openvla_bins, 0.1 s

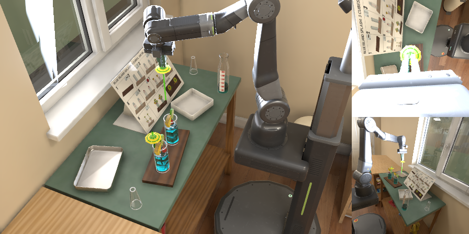R -53 -213 1481, 10 57 81, 97 13 -21, 5. Base. Camera 1220, -6 -74 -67

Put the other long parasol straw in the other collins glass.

127 138 118 128 128 128 10 128 128 128
